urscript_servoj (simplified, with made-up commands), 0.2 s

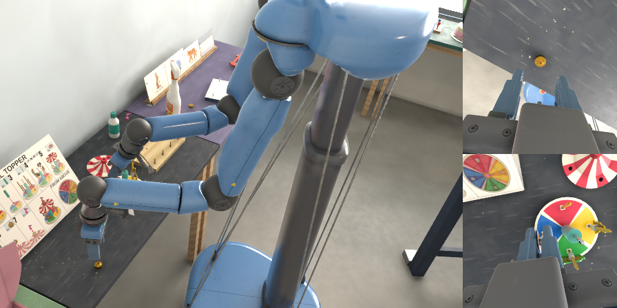R joints -36 11 86 -19 -83 54, 510 10 116, 39 -12 -91, -31 -95 0, 10. L joints 12 8 89 2 -96 -6, 482 291 92, 2 -3 -100, 9 -100 3, 46. Torso joints 721. Base. Camera 162 1113 1141, -1 -78 -62, -99 -8 12
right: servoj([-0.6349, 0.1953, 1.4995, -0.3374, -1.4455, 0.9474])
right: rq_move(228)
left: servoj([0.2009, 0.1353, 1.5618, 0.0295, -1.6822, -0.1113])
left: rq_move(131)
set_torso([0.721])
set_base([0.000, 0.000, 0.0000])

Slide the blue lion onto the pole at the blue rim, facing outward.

right: servoj([-0.6298, 0.1837, 1.4577, -0.3326, -1.3839, 0.9644])
right: rq_move(238)
